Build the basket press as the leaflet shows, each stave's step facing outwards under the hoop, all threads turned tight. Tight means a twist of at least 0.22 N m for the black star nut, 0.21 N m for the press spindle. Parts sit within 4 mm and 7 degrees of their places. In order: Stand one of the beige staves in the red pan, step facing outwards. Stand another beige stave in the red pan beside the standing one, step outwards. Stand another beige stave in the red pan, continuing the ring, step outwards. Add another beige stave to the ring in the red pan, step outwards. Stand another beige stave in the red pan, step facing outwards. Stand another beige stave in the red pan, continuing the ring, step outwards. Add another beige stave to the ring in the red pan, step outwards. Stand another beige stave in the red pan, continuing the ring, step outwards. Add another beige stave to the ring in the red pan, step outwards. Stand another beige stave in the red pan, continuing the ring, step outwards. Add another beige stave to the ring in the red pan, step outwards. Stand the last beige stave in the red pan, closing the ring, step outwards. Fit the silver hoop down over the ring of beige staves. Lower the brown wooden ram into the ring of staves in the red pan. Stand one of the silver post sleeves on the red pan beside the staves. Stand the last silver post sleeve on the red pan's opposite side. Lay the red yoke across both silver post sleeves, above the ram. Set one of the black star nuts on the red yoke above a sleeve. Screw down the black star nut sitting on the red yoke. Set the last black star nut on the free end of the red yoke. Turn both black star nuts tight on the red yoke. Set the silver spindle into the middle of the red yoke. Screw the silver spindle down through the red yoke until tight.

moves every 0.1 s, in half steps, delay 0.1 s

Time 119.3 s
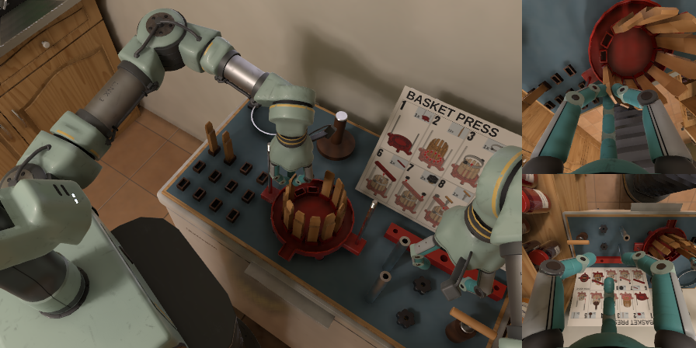C558 R566652307500600500457500590044t500470646i526515646m474515647e552613241 L510698374502600497582497443005t500513648i508495647m493495647e448630411

L492510504504500504500
L492510504
L494510504
L494508502502500502500
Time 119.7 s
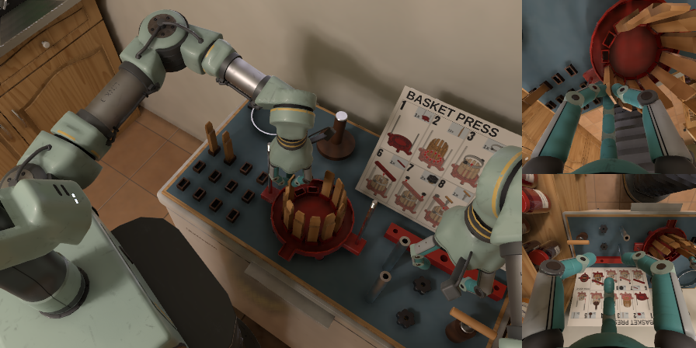C558 R566652307500600500457500590044t500470646i526515646m474515647e552613241 L509700374501600499582499443005t500513648i508495647m493495647e448631410

L496506500
L496502500
hold
hold
Lt500505499i504498500m496498500
